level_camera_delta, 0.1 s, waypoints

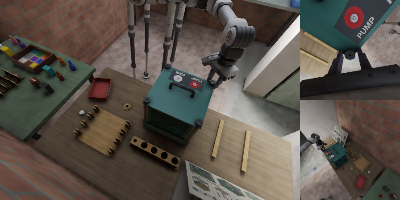R 298 498 425, 1 100 0, -39 0 92, 38. Base. Camera 748, 3 84 54, 100 -3 0

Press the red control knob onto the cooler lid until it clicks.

R499471501500499500500 B499500500
